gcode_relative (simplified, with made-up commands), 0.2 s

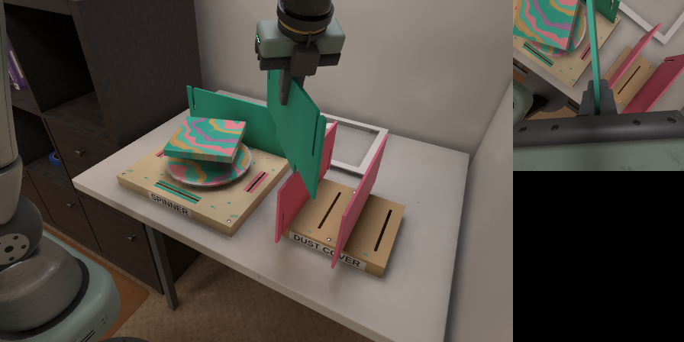R 400 -290 280, 26 22 -94, 66 -75 0, 5. Base. Camera -55 -499 507, 69 40 -61, 51 -86 0

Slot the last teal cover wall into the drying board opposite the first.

G91 G1 X-9.8 Y36.6 Z-0.7 A-0.2 B-0.1 C8.1 S0.0
